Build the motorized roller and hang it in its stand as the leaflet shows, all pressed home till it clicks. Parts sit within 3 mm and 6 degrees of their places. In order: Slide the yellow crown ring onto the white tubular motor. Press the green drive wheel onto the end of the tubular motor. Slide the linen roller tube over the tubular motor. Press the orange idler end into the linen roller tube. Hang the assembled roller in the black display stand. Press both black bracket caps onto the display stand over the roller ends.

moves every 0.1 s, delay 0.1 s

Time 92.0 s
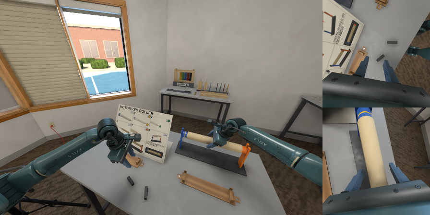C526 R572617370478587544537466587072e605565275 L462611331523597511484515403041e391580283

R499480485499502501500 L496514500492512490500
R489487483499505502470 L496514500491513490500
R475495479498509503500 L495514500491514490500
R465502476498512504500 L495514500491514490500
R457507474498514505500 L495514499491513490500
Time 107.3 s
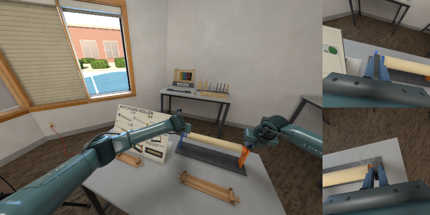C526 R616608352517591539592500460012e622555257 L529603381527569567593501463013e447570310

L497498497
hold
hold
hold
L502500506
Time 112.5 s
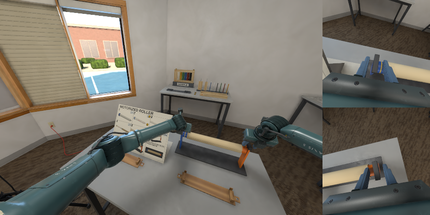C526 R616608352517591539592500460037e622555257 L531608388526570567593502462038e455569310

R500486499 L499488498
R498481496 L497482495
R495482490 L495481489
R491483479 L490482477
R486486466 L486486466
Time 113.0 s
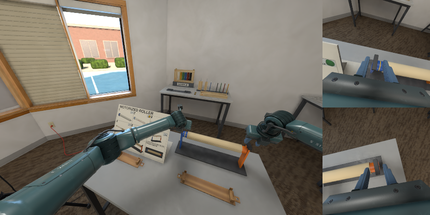C526 R615600349517590539592500460037e624553256 L530600385526569567593502462038e452567311

R483488458e514490469 L482489459
R482491455 L481491457
R483494459 L483494460
R485496465 L486496466500500500500
R489497474 L490497475
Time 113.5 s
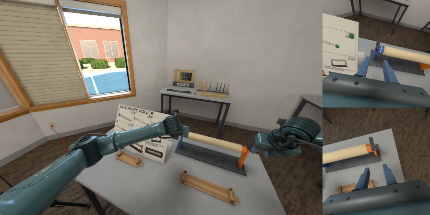C526 R606595329518590539592499460037e630549241 L521595364526569567593502462038e436570310

R492498482 L493498483
R496499489 L496499491
R498500494 L497500496
L499500498
hold
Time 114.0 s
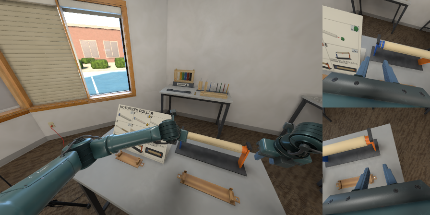C526 R603594321518590539592499460037e631548235 L518594357526569567593502462038e432571309

hold
hold
hold
hold
hold
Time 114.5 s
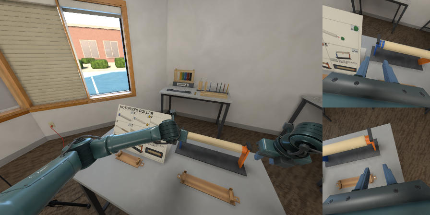C526 R603594321517590539592499460037e631548235 L518594357526569567593502462038e432571309

hold
hold
hold
hold
hold
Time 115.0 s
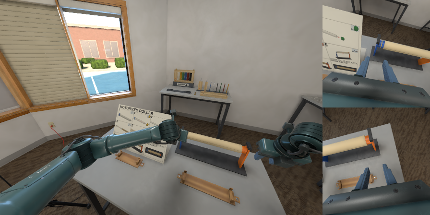C526 R603594321517590539592499460037e631548235 L518594357526569567593502462038e432571309

done
